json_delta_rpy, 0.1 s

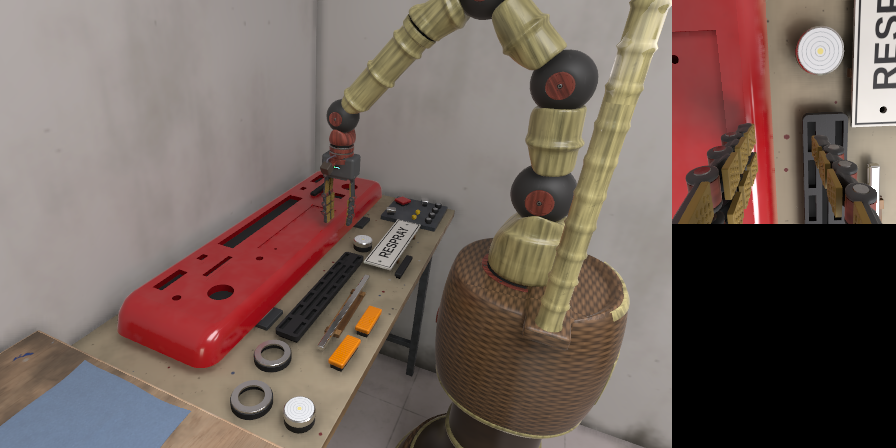R 520 -40 934, 0 -1 -100, -100 -1 0, 48. Base. Camera 69 958 1471, 37 -81 -46, -90 -43 3

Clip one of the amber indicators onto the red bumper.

{"arm": {"position": {"x": -14.5, "y": 17.7, "z": -3.0}}}
